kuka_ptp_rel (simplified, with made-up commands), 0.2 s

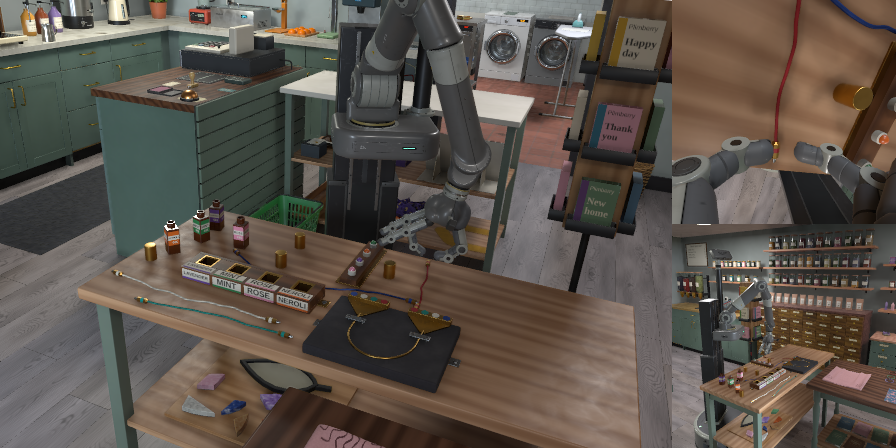R joints -6 41 27 132 -67 40 173, 374 130 43, -5 -24 -97, -18 -95 24, 21, tips 0 -23 158, 30 125 157, 0 21 160, -30 124 157. Torso joints 858. Base. Camera 1697 -201 746, -90 6 -42, 5 100 5

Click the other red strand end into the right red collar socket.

PTP_REL {A1 -6.41, A2 -2.36, A3 -6.13, A4 2.45, A5 4.73, A6 -6.51, A7 0.11}
GRIP(20.7)
SET_base({forward -0.2, left 0.0, turn_left 0.04})
